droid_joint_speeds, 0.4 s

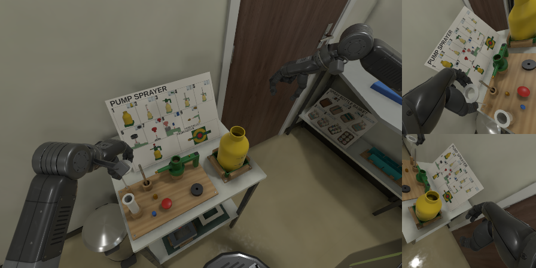R joints 78 69 -58 101 89 -73 1, 484 -326 301, 0 0 -100, 86 51 0, 46, tips 15 16 124, 24 77 125, 6 77 125, -10 40 66, -21 39 60. L joints 52 45 -38 95 68 -76 -6, 531 228 186, 0 0 -100, -78 63 0, 41, tips 15 -17 125, 24 -74 126, 6 -73 125, -10 -40 66, -21 -39 59. Torso joints 341. Base. Camera 165 182 703, 55 -33 -76, -48 -88 3

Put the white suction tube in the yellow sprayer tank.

[0.00, 0.00, 0.00, 0.00, 0.00, 0.00, 0.00, 0.52, 0.000, 0.000, 0.000, 0.000, 0.000, 0.000, 0.000, 0.000, 0.000, 0.000, 0.000, 0.000, 0.000, 0.000, 0.000, 0.00, 0.00, 0.00, 0.00, 0.00, 0.00, 0.00, 0.75, 0.000, -0.013, -0.002, 0.000, 0.003, -0.002, -0.001, 0.003, -0.002, 0.000, 0.000, -0.003, 0.000, 0.000, 0.000, 0.000, 0.000, 0.000, 0.000]
